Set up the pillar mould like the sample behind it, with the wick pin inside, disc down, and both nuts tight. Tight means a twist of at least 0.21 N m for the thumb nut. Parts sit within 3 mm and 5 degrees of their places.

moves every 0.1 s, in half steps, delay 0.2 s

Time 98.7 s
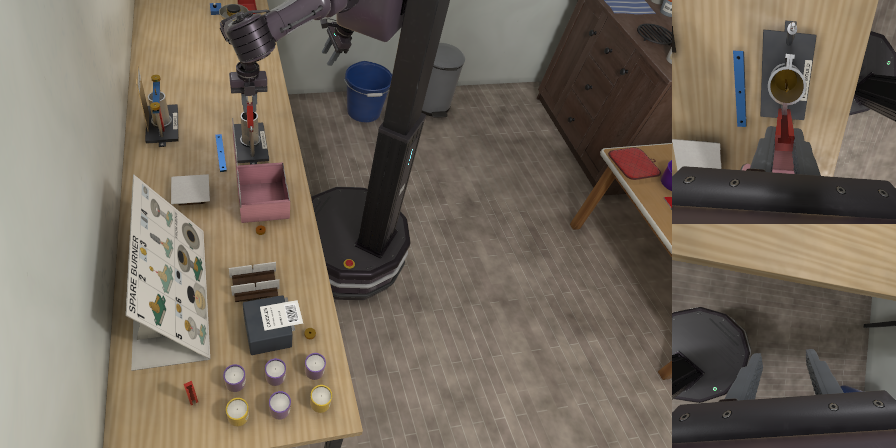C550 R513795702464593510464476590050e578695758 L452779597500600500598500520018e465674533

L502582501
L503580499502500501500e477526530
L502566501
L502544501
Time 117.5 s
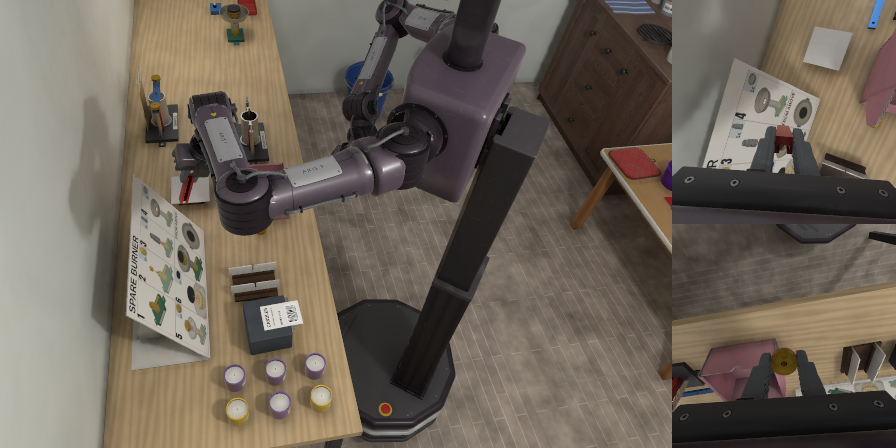C550 R514787526461592494512498401028e557688595 L426746489460590517586530541018e476671404

B546447500
B545449500
B544450499
B542452499
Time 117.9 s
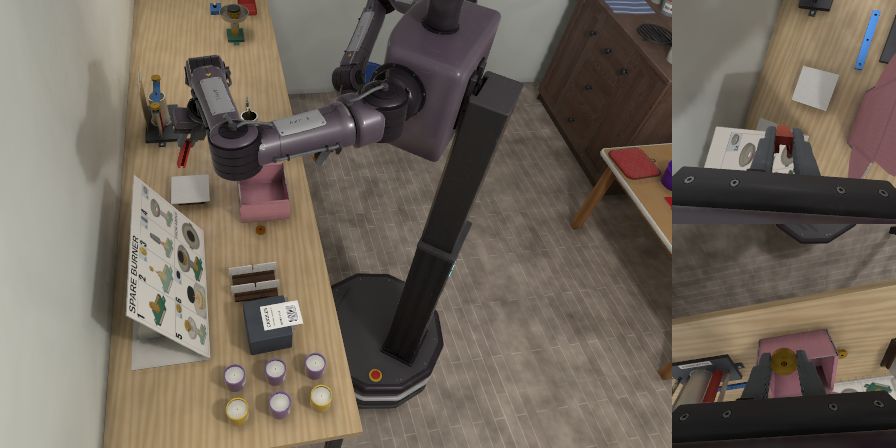C550 R507787557461592494512498401028e549688626 L419746520460590517586530541018e469671434

B540454499
B537456500
B535459500
B532463500
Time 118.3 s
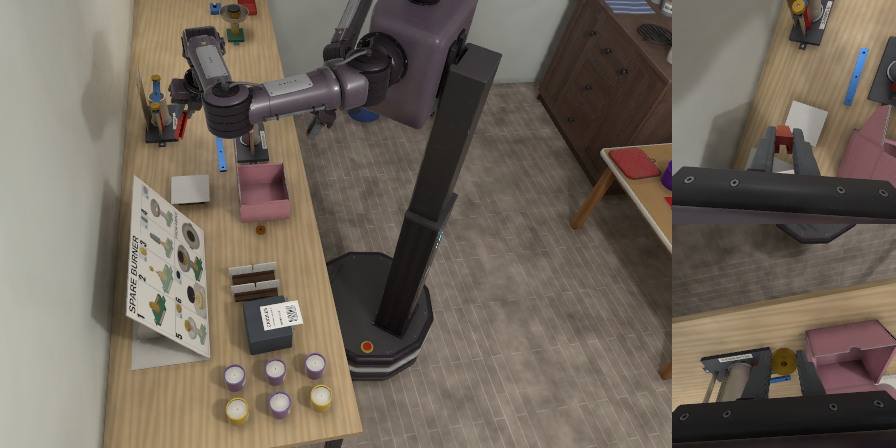C550 R500787585461592494511498401028e543688654 L412746548460590517586530540018e462671463

B529466499
B526470499
B523473500
B520477500
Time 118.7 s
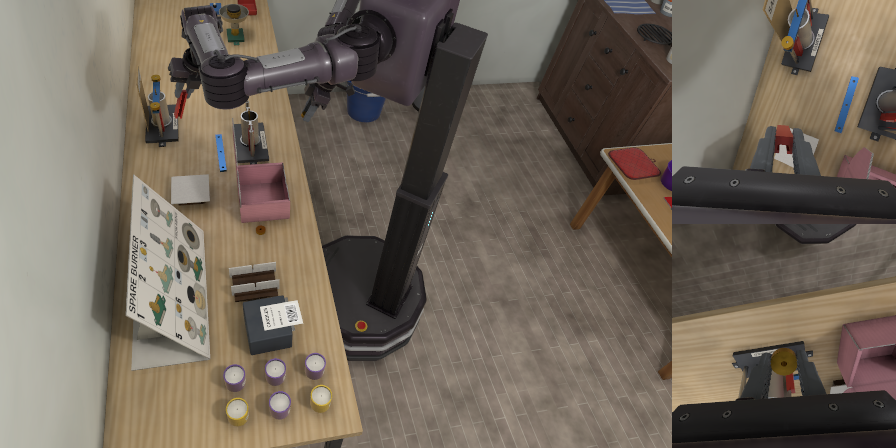C550 R496787604461592494511498401028e538688676 L408746567460590517586530540018e457671484

B516481500
B512486500
B509490500
B505495500
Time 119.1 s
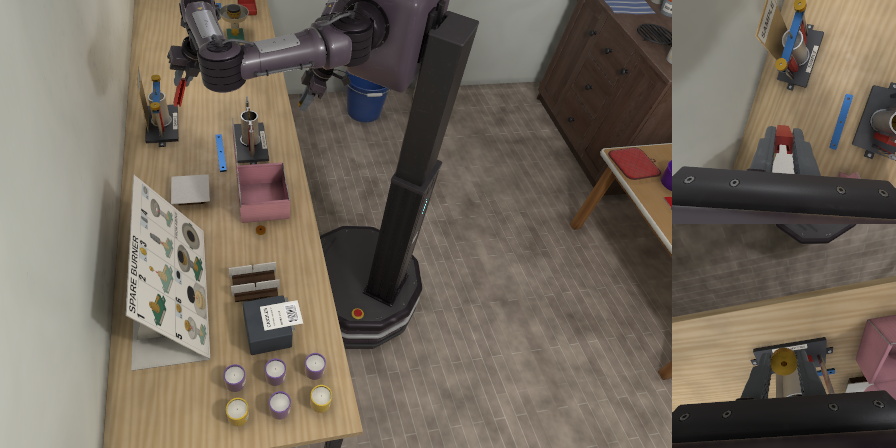C550 R493787617461592494511498401028e535688690 L405746581460590517586530540018e454671498

hold
hold
hold
hold
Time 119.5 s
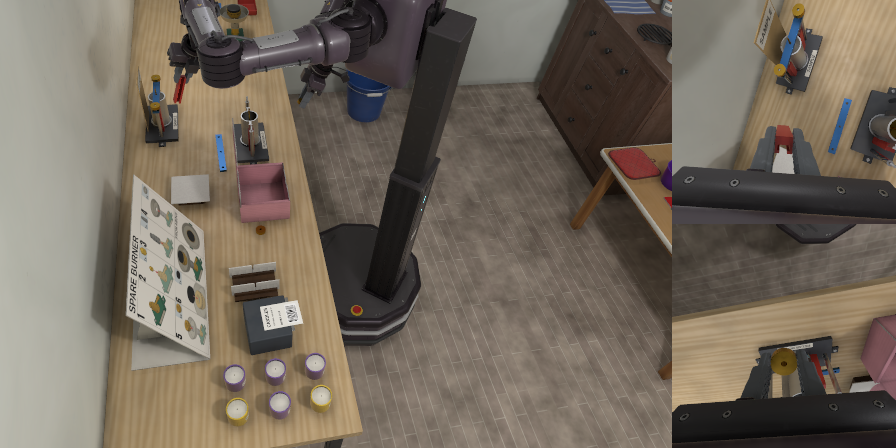C550 R492787621461592494511498401028e534688693 L404746584460590517586530540018e453671501

hold
hold
hold
hold
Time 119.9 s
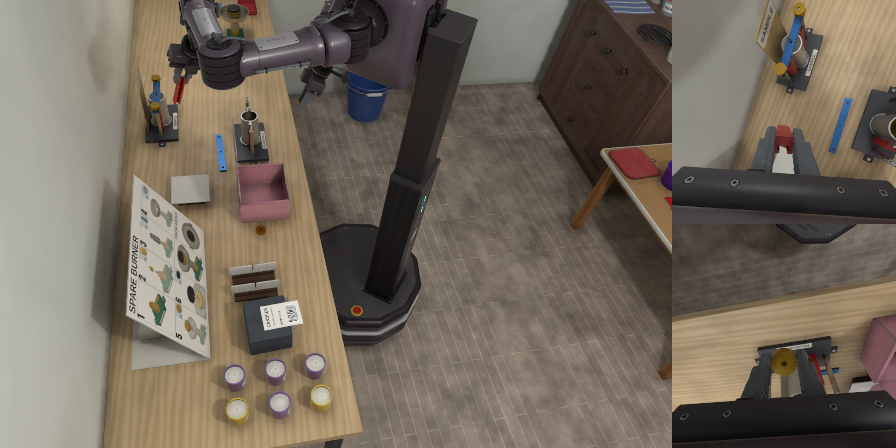C550 R492787620461592494511498401028e534688693 L404746583460590517586530540018e453671501

hold
L523504512501502498500
L545514527501506498500
L564522539502508496500
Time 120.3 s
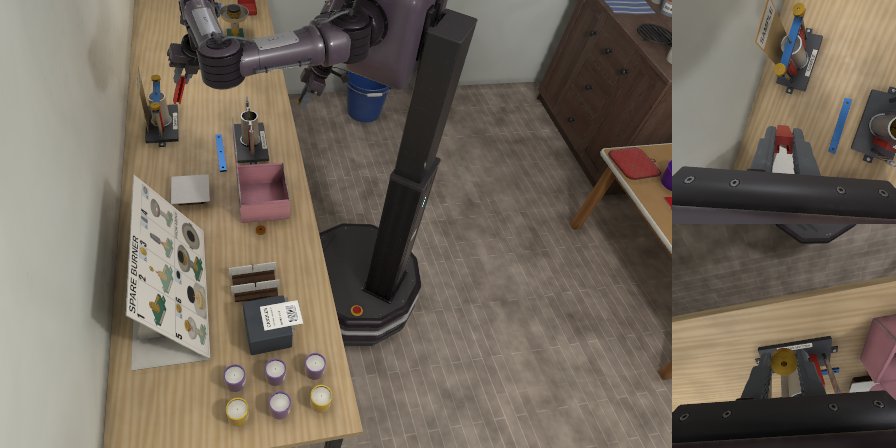C550 R492787620461592494511498401028e534688693 L404746584461590517586530540018e453671502

L577526549504510495500
L585526552504512495500
L587528553503512493500
L587528553503512488500
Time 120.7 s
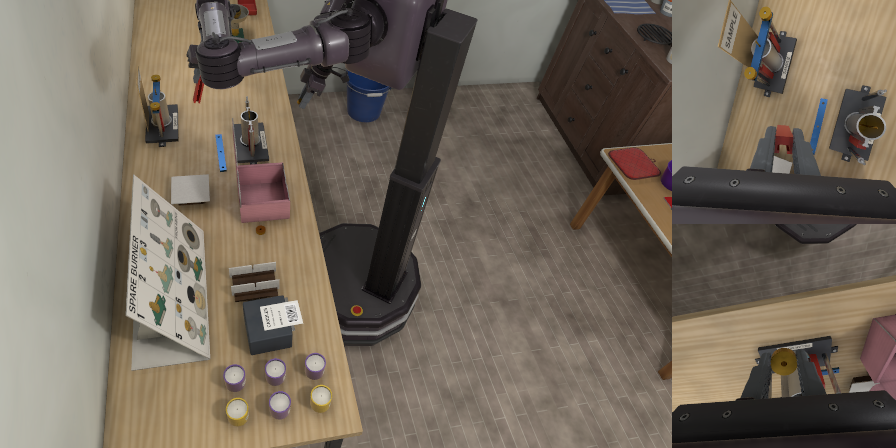C550 R492787620461592494511498401028e534688693 L419751593465591522590527535018e451673505

L587530551503512482500
L590530550503512476500
L586528548503512471500e493516545
L564530535502510475500
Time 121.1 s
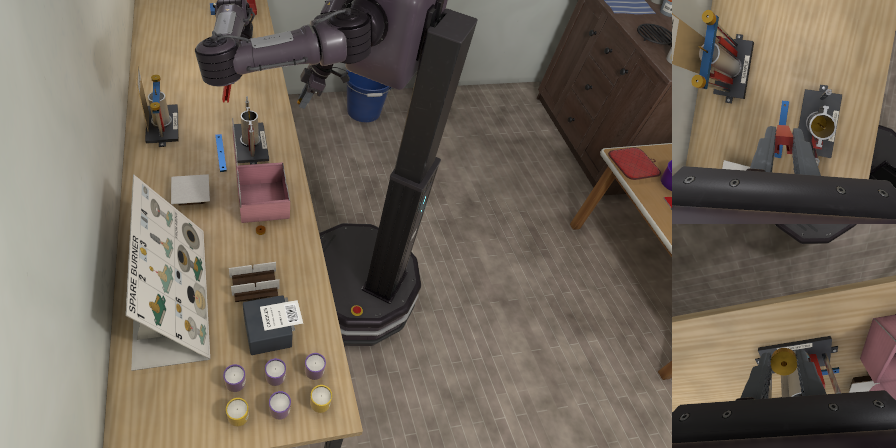C550 R492787620461592494511498401028e534688693 L437758605477594526595516527018e449677513

L537528520500506485500
L519516508501504492500
L506504500
hold
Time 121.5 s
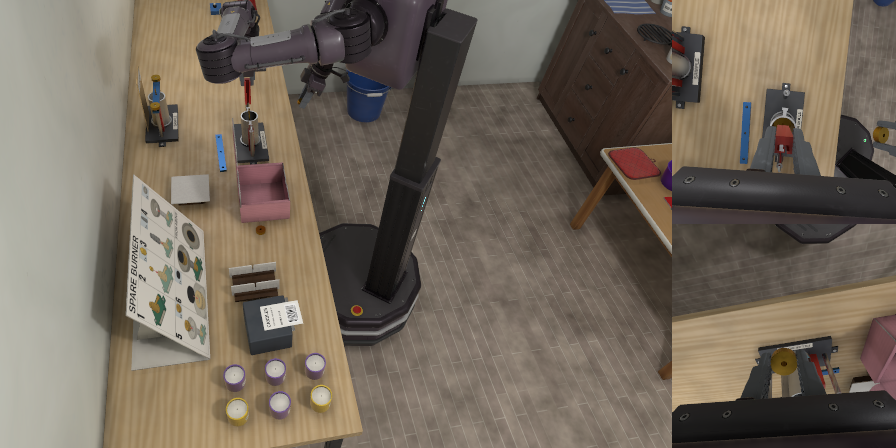C550 R492787621461592494511498401028e534688693 L449764612494596528598500521018e448681520

hold
L503498499
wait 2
L501500498
hold
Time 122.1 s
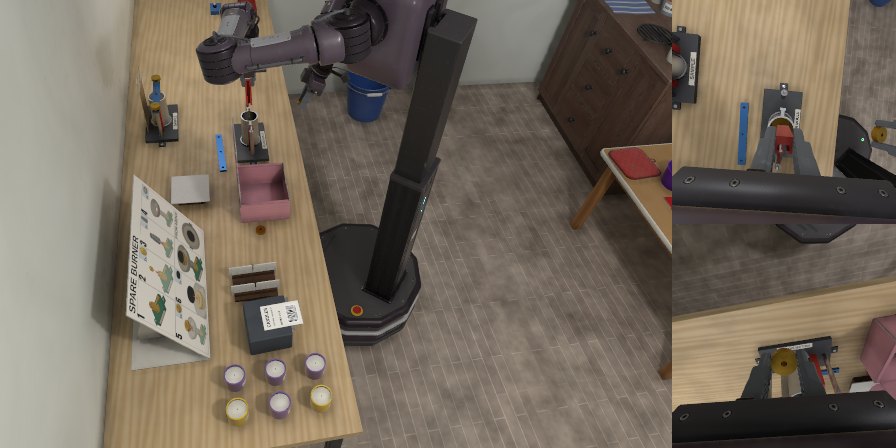C550 R492787620461592494511498401028e534688693 L449765612494596529598500520018e448682520

hold
hold
L501506507
L500516517
L497526524
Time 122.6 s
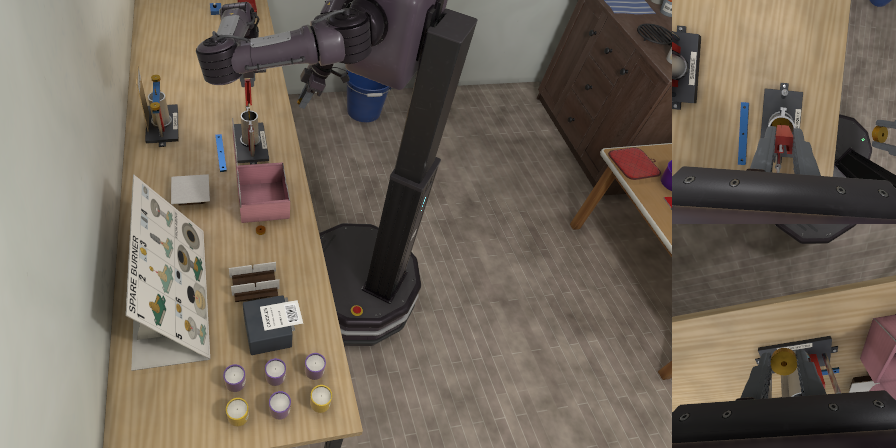C550 R492787620461592494511498401028e534688693 L449765611494596529598500521018e448682520

L497530529
L496532531
L497530529
L500526517
